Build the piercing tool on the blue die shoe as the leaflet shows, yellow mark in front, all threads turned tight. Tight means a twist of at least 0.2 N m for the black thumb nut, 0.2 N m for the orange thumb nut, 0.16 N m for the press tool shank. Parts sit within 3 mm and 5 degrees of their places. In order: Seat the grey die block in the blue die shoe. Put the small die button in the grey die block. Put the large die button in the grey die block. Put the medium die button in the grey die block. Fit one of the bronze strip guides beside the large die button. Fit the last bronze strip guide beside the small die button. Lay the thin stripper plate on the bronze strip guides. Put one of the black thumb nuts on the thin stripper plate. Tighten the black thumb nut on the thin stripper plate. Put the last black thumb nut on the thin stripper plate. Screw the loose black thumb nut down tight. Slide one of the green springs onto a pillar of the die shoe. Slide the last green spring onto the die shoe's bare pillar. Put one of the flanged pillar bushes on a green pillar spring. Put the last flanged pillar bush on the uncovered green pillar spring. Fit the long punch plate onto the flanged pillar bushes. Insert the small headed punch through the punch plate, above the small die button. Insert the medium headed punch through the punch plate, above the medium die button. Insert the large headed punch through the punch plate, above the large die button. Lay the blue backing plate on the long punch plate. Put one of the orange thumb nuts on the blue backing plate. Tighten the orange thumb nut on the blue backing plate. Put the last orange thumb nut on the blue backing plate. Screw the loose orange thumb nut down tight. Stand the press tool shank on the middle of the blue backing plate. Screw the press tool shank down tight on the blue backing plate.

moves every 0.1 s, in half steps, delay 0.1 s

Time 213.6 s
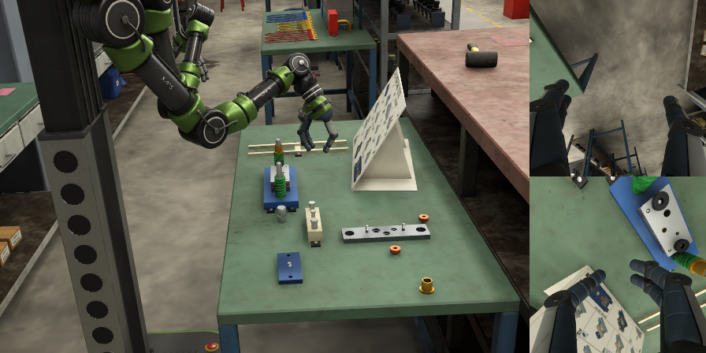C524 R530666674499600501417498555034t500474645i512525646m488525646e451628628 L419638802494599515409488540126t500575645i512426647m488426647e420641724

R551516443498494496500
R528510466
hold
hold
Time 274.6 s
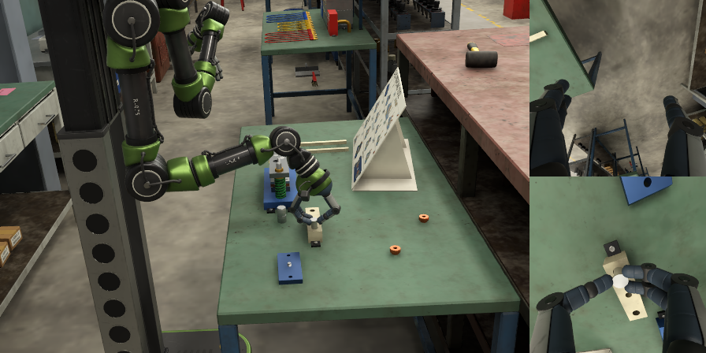C524 R520689603499600500404499527012t500486630i512514631m488515631e419644591 L432638802494599515409488540126t500575645i512426647m488426647e432641725

hold
R498476498i500498498
R498454502
R494436516500494498500m500496498
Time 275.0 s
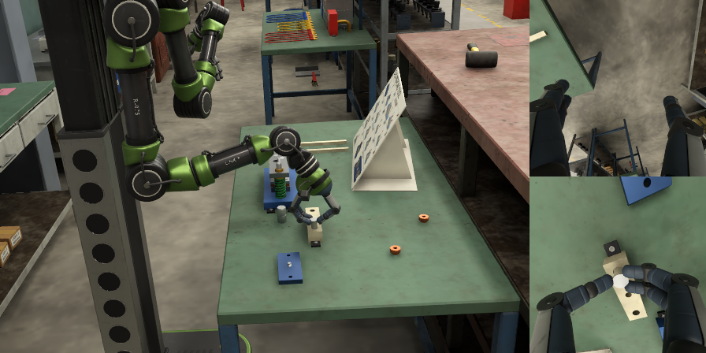C524 R520688603499600500404499527012t500486630i512514631m488515631e419644592 L432638802494599515409488540126t500575645i512426647m488426647e432641725

R490432536500486500500
R485430570500478500500t500504498i500497499
R483428602500474502500
R483428622500474502500
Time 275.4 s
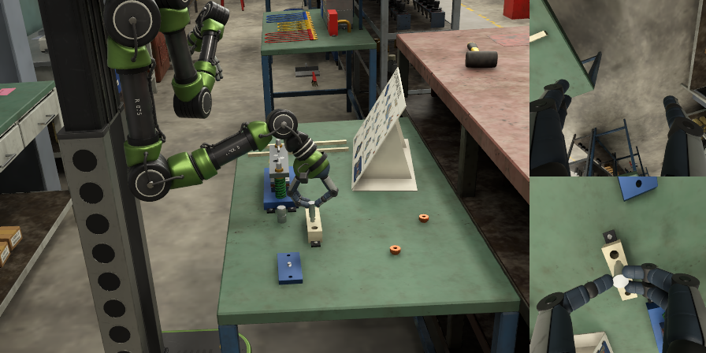C524 R519678609500600500402500521011t500486630i512514630m488515631e421644592 L432638802494599515409488540126t500575645i512426647m488426647e432641725

R486428632500480502500
R486428634
R484432636502498504500
R476436638502504504500
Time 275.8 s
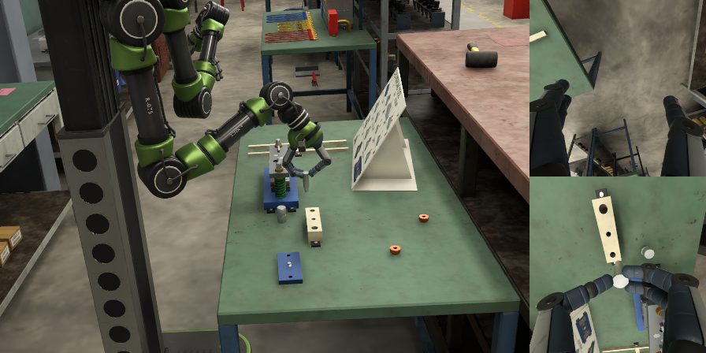C524 R516665631499600499400499508011t500486630i512514630m488515631e429644595 L432638803494599515409488540126t500575645i512426647m488426647e432641725

R468444638502510504500
R454456639500516502500
R440472633500518502500
R427496617500516502500
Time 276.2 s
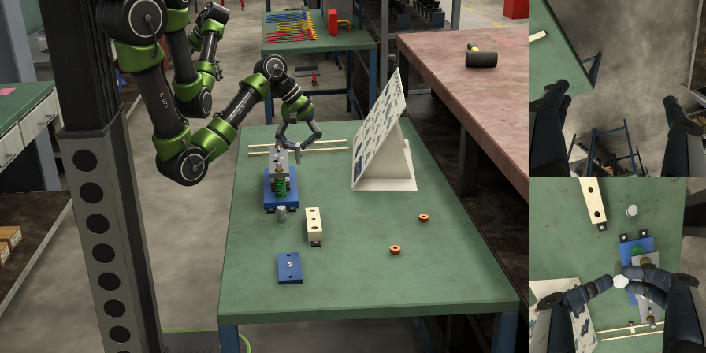C524 R512656655498600499401498513011t500486630i512514630m488515631e440642606 L432638803494599515409488540126t500575645i512426647m488426647e432641725

R421520595500514502500
R435536563
R456540535
R478530512
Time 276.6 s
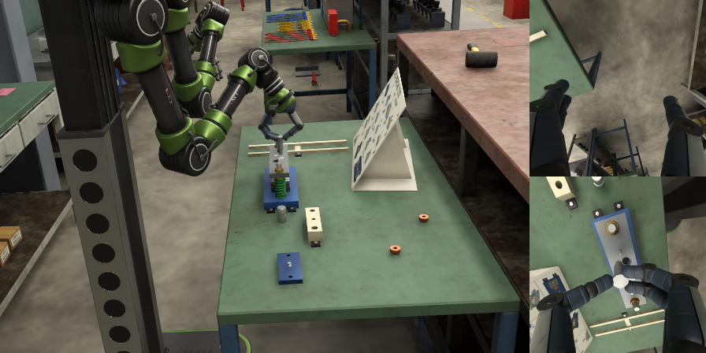C524 R500658673497600499402497521011t500486630i512514630m488515631e439640614 L432638803494599515409488540126t500575645i512426647m488426647e432641725

hold
hold
hold
hold
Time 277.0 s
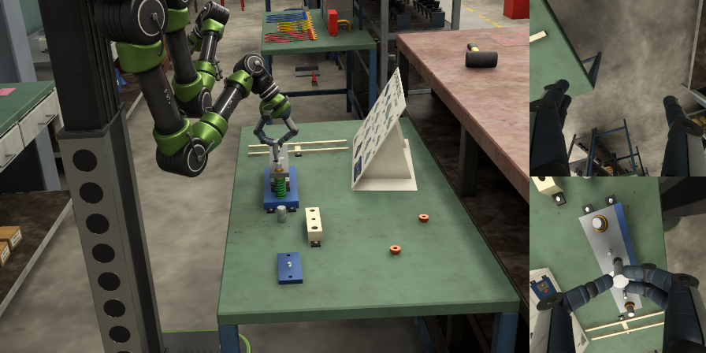C524 R497662674496600499402497522011t500486630i512514630m488515631e438641613 L432638802494599515409488540126t500575645i512426647m488426647e432641725

hold
hold
R498500496502500500500
R498502496504500500500
R498504496506500500500
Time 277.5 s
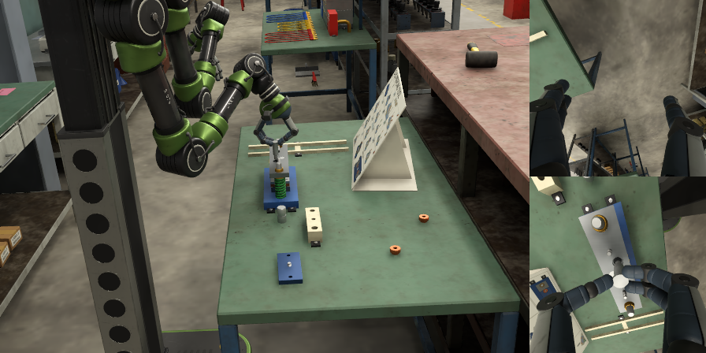C524 R497662674496600500402497522011t500486630i512514630m488515631e438641613 L432638803494599515409488540126t500575645i512426647m488426647e432641725

R498504496506500498500
R498506498
R498508498
R498510498502500500500
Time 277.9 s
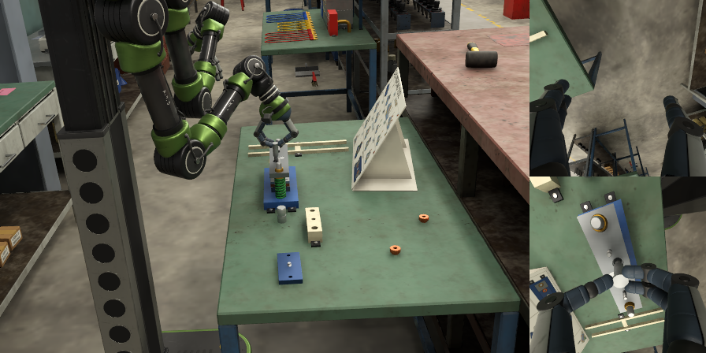C524 R497663674497600503402497522011t500486630i512514630m488515631e437641611 L432638802494599515409488540126t500575645i512426647m488426647e432641725

R498512498
R498512498
R498512498
R498512498
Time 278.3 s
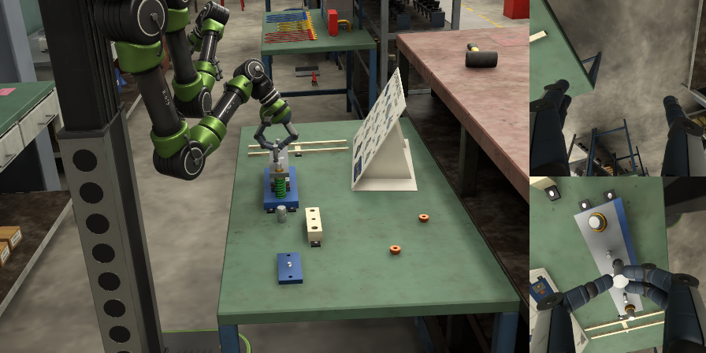C524 R497665674497600503402496522011t500486630i512514630m488515631e437642610 L432638803494599515409488540126t500575645i512426647m488426647e432641725

R498512496
R498512496m500495497
R498514498
R498514498
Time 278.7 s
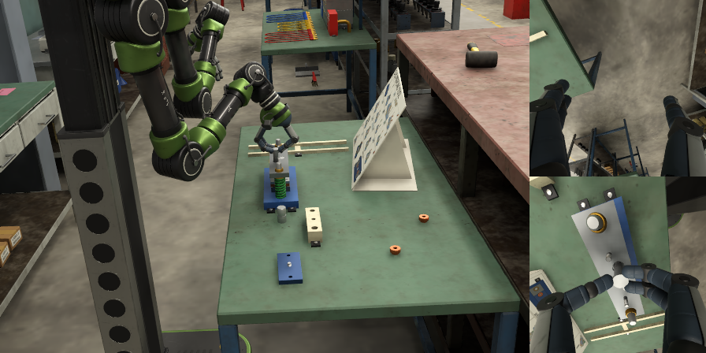C524 R497668674497600503402496522011t500486630i512514630m488515631e436642610 L432638803494599515409488540126t500575645i512426647m488426647e432641725

R498512498
R498512498
R498512498
R498512498
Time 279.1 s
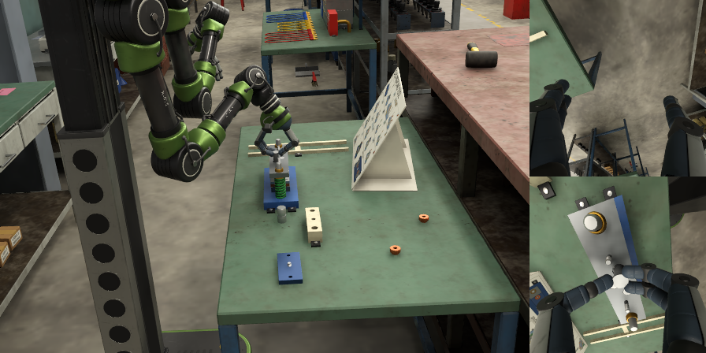C524 R497670674497600503402496522011t500486630i512514630m488515631e436642609 L432638803494599515409488540126t500575645i512426647m488426647e432641725

R498512498
R498512498
R498512498
R498510498
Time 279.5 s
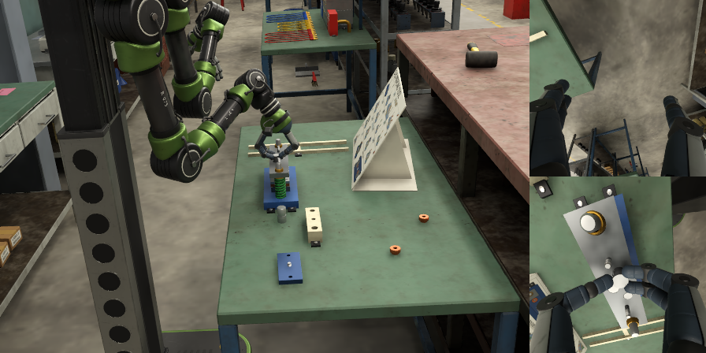C524 R497673674497600503402496522011t500486630i512514630m488515631e435642608 L432638803494599515409488540126t500575645i512426647m488426647e432641725

hold
hold
hold
hold
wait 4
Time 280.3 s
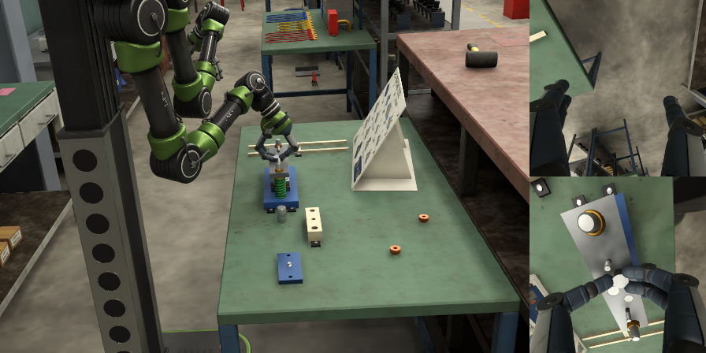C524 R497674674497600503402496522011t500486630i512514630m488515631e435642608 L432638803494599515409488540126t500575645i512426647m488426647e432641725

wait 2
R498500500t500503499i500498499m500497499
Rt500501500i500499500m500499500
Rt500499500i500501500m500501500
R498498498t500498500i500502500m500502500
Rt500497499i500504499m500503499
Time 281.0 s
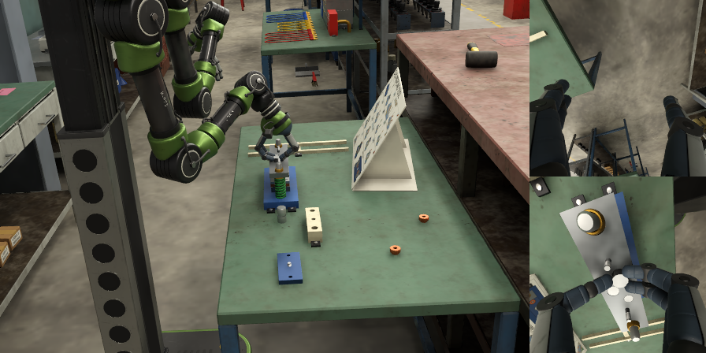C524 R497674674497600503402496522013t500485630i512514630m488516631e435642608 L432638803494599515409488540126t500575645i512426647m488426647e432641725

Rt500496499i500505499m500504499
Rt500496499i500503500m500502499
Rt500497500m500501500
hold
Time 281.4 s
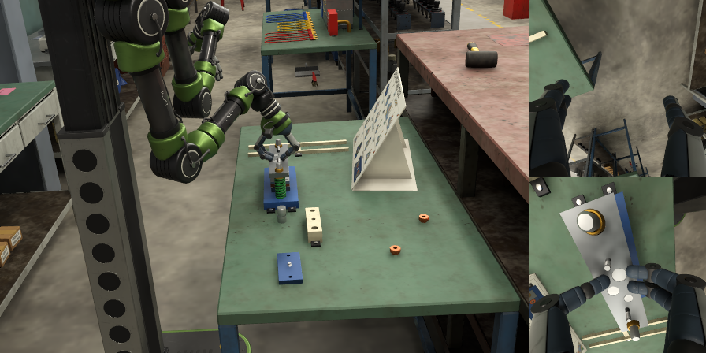C524 R497674674497600503402496522020t500482629i512518630m488519630e435642608 L432638803494599515409488540126t500575645i512426647m488426647e432641725

hold
R498476496 L508498492496510498500
R498452490500502500500 L522496482494522498500t500496500i500504500m500504500
R500432462500508498500 L551498457494536500500t500488500i500512500m500512500
R501428426500514500500 L579498431496544500500t500488500i500512500m500512500
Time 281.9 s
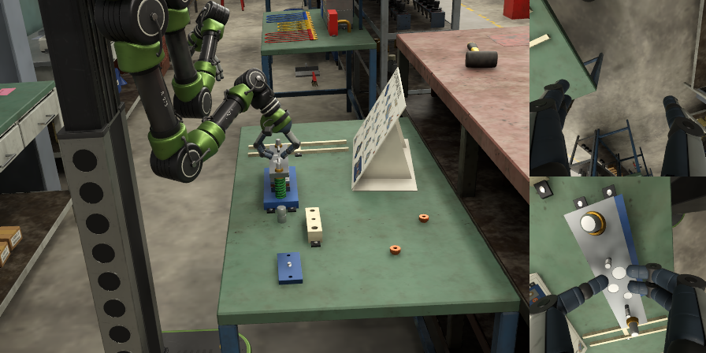C524 R497671674497600503402496522022t500480629i512519630m488519630e435642608 L434638802495599513411490545126t500574646i512427647m488427647e432641724

R503440388498522500500 L601504409496550500500t500489500i500511500m500511500
R502456362498528500500 L609508399496552500500t500489500i500511500m500511500
R500474348498534500500 L609512393496554498500t500489500i500511500m500511500
R498484344498536500500 L607514391494556498500t500489500i500511500m500511500
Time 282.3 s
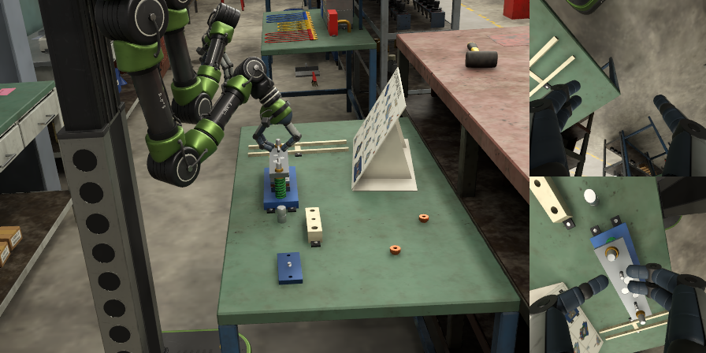C524 R498660658498600503406497533022t500480630i512519630m488519630e433643603 L449638789498599512427490568099t500559646i512443647m488443647e432643714

R494494344496540500500 L603516389494556498500t500494500i500503500m500503500
R492498344496542502500 L601518387494556498500t500493500i500505500m500505500
R488504342496544502500 L597520383494556500500t500498500i500503500m500503500
R484506342496546500500 L595520379492558500500t500497500i500504500m500504500
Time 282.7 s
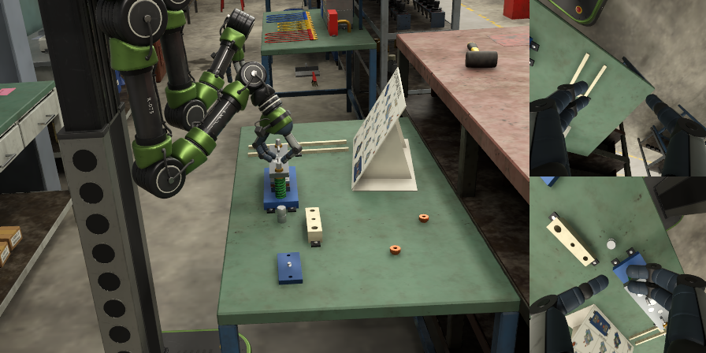C524 R498658632498600503415496553022t500480630i512519630m488519630e425644593 L468641770501600510453492588080t500548646i512451647m488451647e428644705

R478508342496548500500 L591520377492558500500t500493500i500505500m500505500
R474510344496552500500 L587522375492556500500t500483498i500512499m500512499
R468510344496554500500 L582522371492554500500t500497500i500503500m500503500
R466512346496556500500 L580524369494554502500t500506500i500498500m500498500
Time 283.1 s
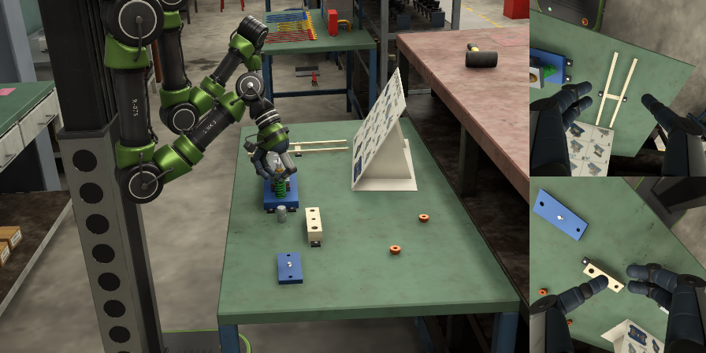C524 R495659605498600503433496574022t500480630i512519630m488519630e414643588 L484645749502600506485494599064t500539646i512458647m488458647e424644702

R462512346496556500500 L574524365494554502500i500495500m500495500
R458510348496556500500 L570526363494552502500
R452510349496556500500 L564526361494550504500
R448508351496556500500 L560526359494548504500
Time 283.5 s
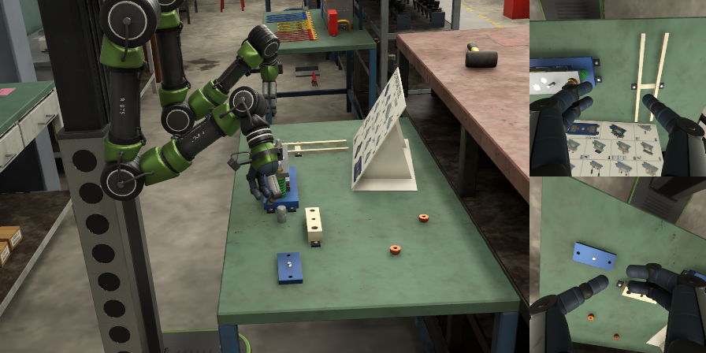C524 R489661579498600503461497592022t500480630i512519630m488519630e405642592 L497649727502600503516497599071t500545646i512457647m488457647e424644703

R444508353496556500500 L556526357496548502500
R440506353494554500500 L554526355496548500500
R434504355496552502500 L548526353496546500500
R426502359496548502500 L544526353498544500500
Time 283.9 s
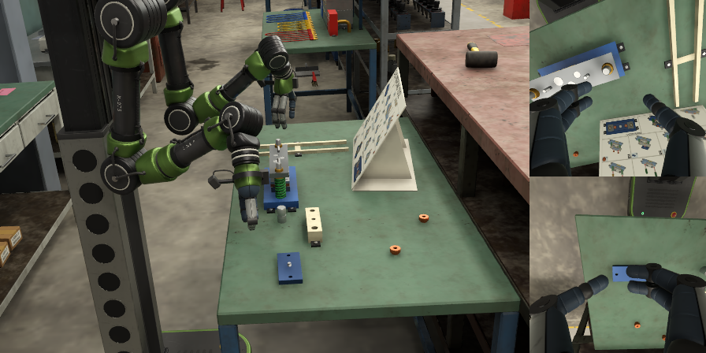C524 R481663554500600503492497600022t500480630i512519630m488519630e407642600 L507654703500600501543499590072t500545646i512456647m488456647e429644702

R420500363496544500500 L536528352498542500500
R412498367496542500500 L530528350498542498500
R404498371496538500500 L522528348496540498500
R399498377496536502500 L516528348498540498500
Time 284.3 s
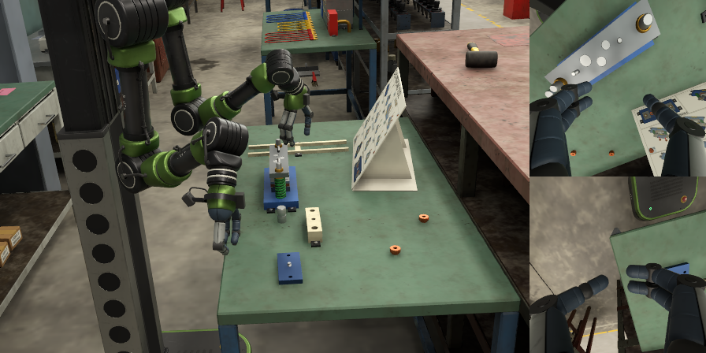C524 R468663530500600502519498598022t500480630i512519630m488519630e416643601 L514658678499600501565499576072t500545646i512456647m488456647e435643698

R397498387496532502500 L510530348498538500500
R399500401496526502500 L506530348498538500500
R415502423496520502500 L498530348496536500500
R435506447498514500500 L494530348496534500500
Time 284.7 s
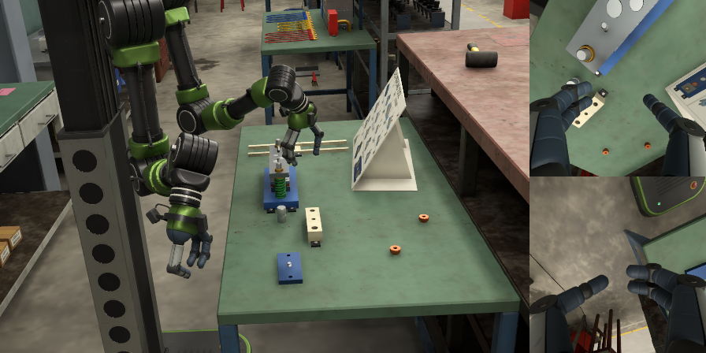C524 R451662511500600501538499593022t500480630i512519630m488519630e423644596 L517664652500600502581499559072t500545646i512456647m488456647e441642690

R462504470 L488532350498534500500
L482534350498534500500
L478536350498532498500
R496500502 L474536352496532498500
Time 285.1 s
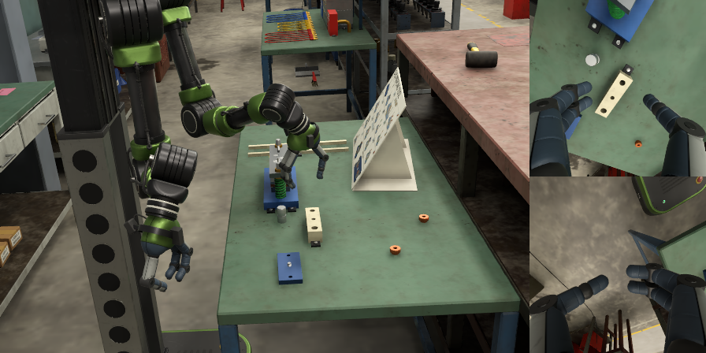C524 R443663503501600501543499590022t500480630i512519630m488519630e424644593 L515669626500600501591500542072t500545646i512456647m488456647e445639680

L470536352496532500500
L466538354498532500500
L462540354498530500500
L460544358498530500500
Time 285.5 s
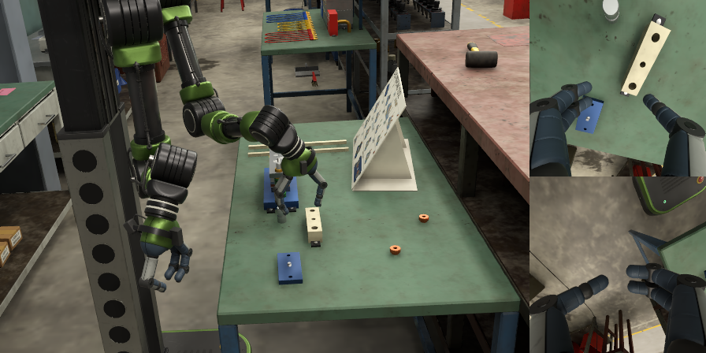C524 R443664503500600500543500590022t500480630i512519630m488519630e424644593 L511675603500600501597500526072t500545646i512456647m488456647e448634668

L460546366498528500500
L463546380496526500500
L471544410496518500500
L481540442496512500500
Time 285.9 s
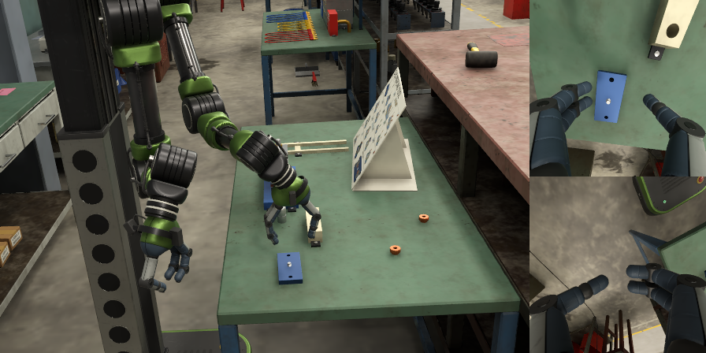C524 R443664503500600500543500590022t500480630i512519630m488519630e424644593 L504684577500600502600500507072t500545646i512456647m488456647e449626653

L492526470
hold
L498502498
hold
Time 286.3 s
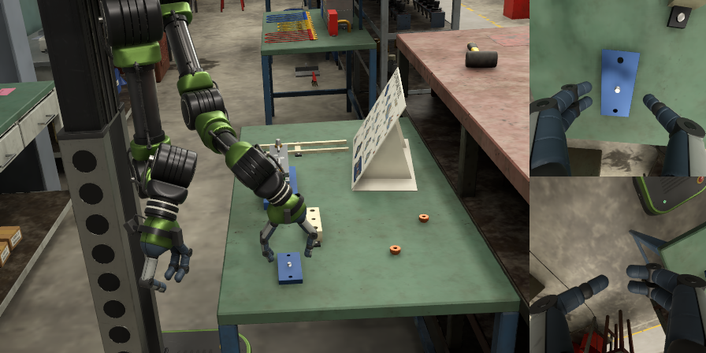C524 R443664503500600500543500590022t500480630i512519630m488519630e424644593 L502689569500600500600500502072t500545646i512456647m488456647e450622647

R498498500
hold
hold
hold
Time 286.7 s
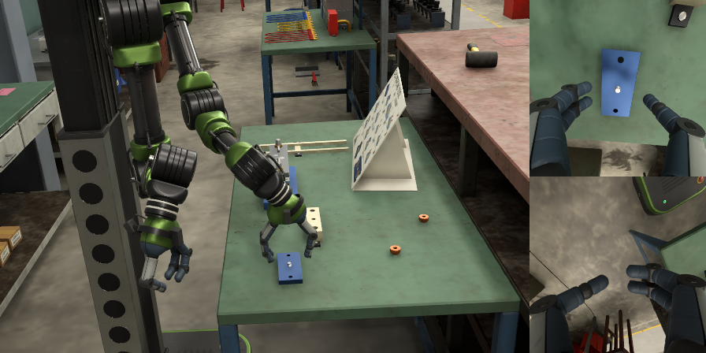C524 R443663503500600500543500590022t500480630i512519630m488519630e424644593 L502689569500600500600500502072t500545646i512456647m488456647e450622648

hold
hold
R498498504
R498498506 L500498504
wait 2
L498498504
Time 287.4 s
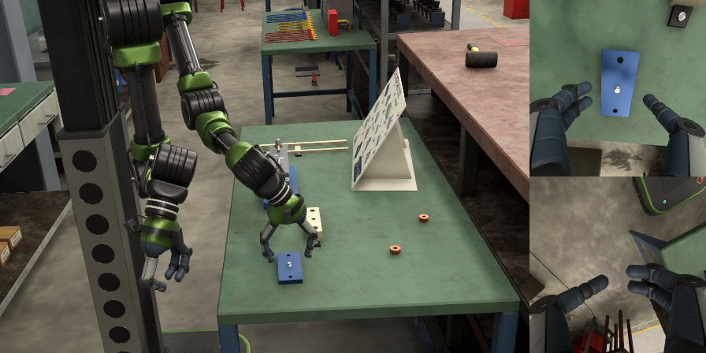C524 R443663504500600500543500590022t500480630i512519630m488519630e424644593 L502689569500600500600500502072t500545646i512456647m488456647e450622648

hold
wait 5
L498518500
L498538500500498502500
L498548498
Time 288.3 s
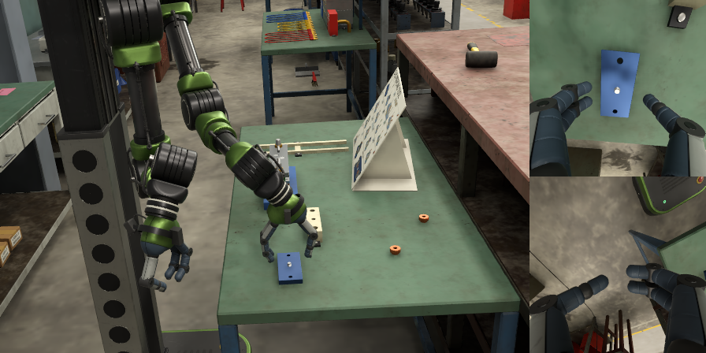C524 R443663504500600500543500590022t500480630i512519630m488519630e424644593 L502689569500600500600500502072t500545646i512456647m488456647e450622648

L498544500500498504500
L498530500
hold
Lt500496500i500504500m500504500
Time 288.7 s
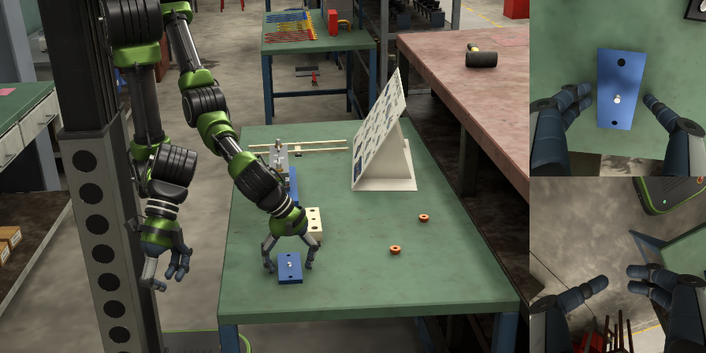C524 R443663504500600500543500590022t500480630i512519630m488519630e424644593 L502697569498600500600502503071t500545645i512456647m488456647e451619645

Lt500495500i500505500m500505500
Li500505500m500505500
Lt500494500i500505500m500505500
R498498502 Li500505500m500505500
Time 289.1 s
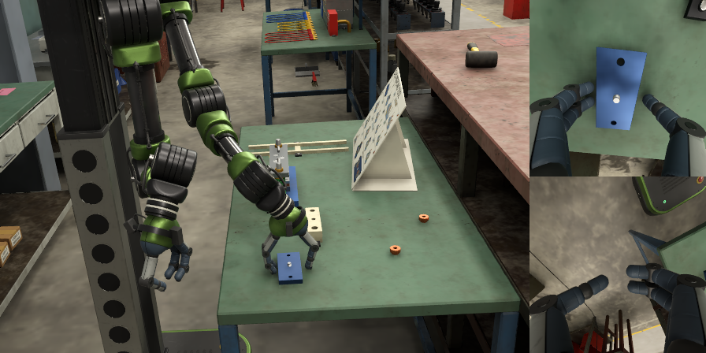C524 R443663504500600500543500590022t500480630i512519630m488519630e424644593 L502697569499600500600501503067t500544645i512460646m488460646e451619645

Li500505500m500505500
Lt500495500i500505500m500505500
Lt500495501i500505500m500501500
Lt500495501i500499500
Lt500495501i500499500m500499500
Lt500495500
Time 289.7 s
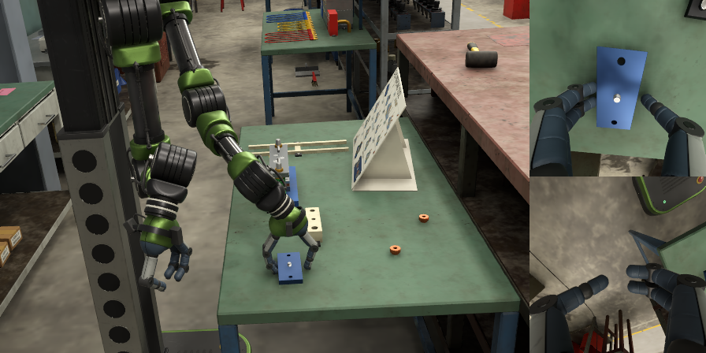C524 R443663504500600500543500590022t500480630i512519630m488519630e424644593 L502697569499600500600501503061t500541645i512463647m488463647e451619645

Lt500495500
Lt500490499i500508499m500508499
Lt500480496i500516497m500516497
Lt500472493i500522495m500522495
hold
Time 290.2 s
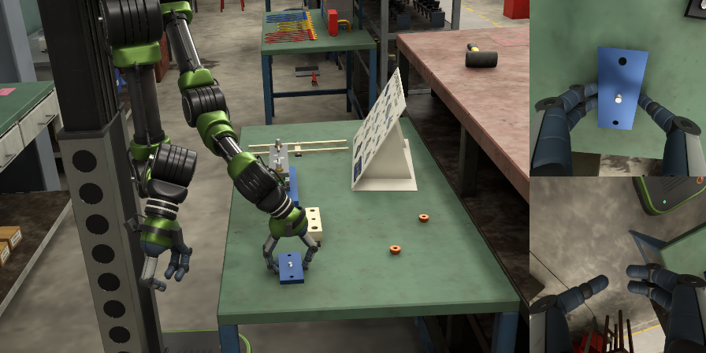C524 R443663504500600500543500590022t500480630i512519630m488519630e424644593 L502697569499600500600501503052t500535644i512467646m488467646e451619645

Lt500474493i500522495m500522495
Lt500474493
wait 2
L496502506
L496498506
L496492506
L496488506
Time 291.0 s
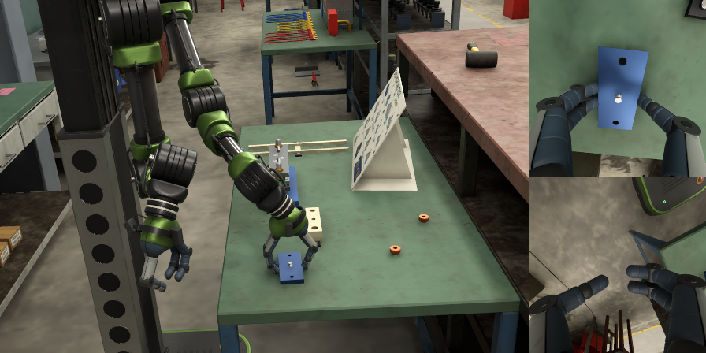C524 R443663504500600500543500590022t500480630i512519630m488519630e424644593 L502697569498600500600502503050t500535644i512468646m488468646e451619645

L496484504
L498478502
L496472508
L496468520500496500500
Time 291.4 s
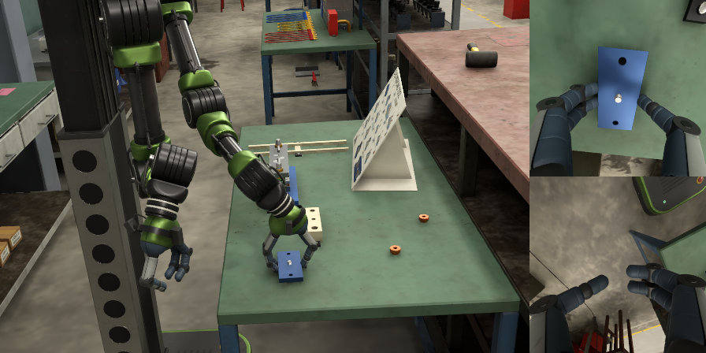C524 R443663504500600500543500590022t500480630i512519630m488519630e424644593 L502697569498600500600502503050t500534644i512467646m488467646e451620646

L492460536500494500500
L491456552500492498500
L489454570500492498500
L487452582500490498500
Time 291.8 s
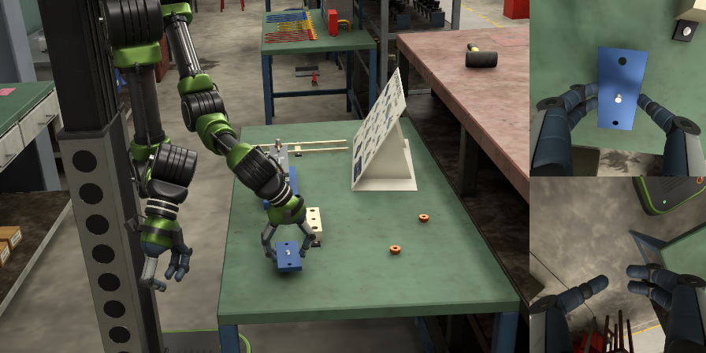C524 R443663504500600500543499590022t500480630i512519630m488519630e424644593 L501692573498600500600502505050t500534644i512467646m488467646e449625652

L487448592
L489446596
L495444598502502500500
L497442598502506500500
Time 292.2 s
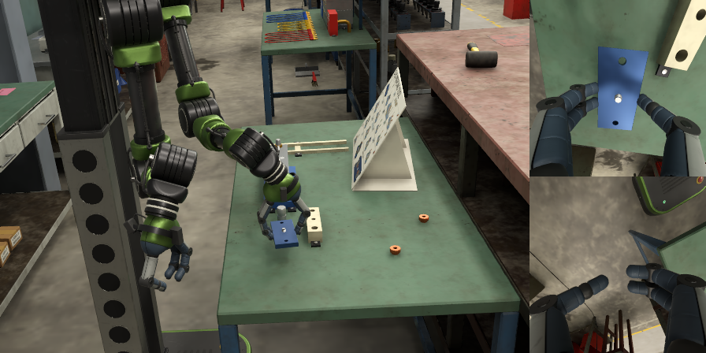C524 R443663504500600500543499590022t500480630i512519630m488519630e424644593 L499683589499600499600501510050t500534644i512467646m488467646e444634665

L499438596502508500500
L501436594502510498500
L501434592502512498500
L499432592500512498500
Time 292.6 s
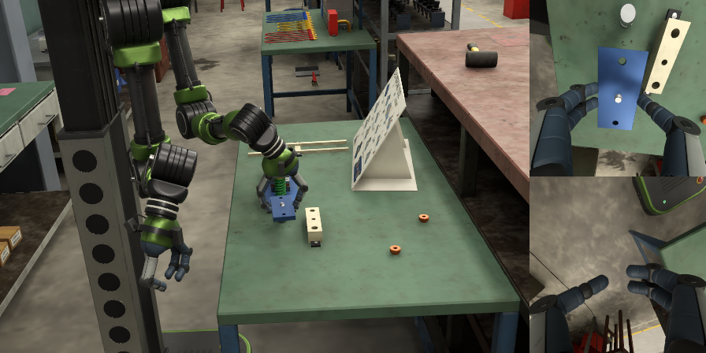C524 R443663504500600500543499590022t500480630i512519630m488519630e424644593 L500673605499600500600501506050t500534644i512467646m488467646e441639677

L495434588500510500500
L493438582500508500500
L491448572502506500500
L491456562
